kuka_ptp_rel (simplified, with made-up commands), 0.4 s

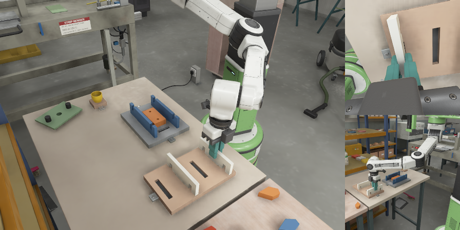R joints -127 71 90 70 -72 -83 -51, 355 554 56, 0 0 -100, 96 29 0, 11. Torso joints 532. Base. Camera 691 1096 681, -26 -75 -61, -95 32 1

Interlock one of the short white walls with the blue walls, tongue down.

PTP_REL {A1 0.07, A2 -0.04, A3 -0.01, A4 -0.15, A5 0.00, A6 0.02, A7 0.07}
GRIP(0.3)
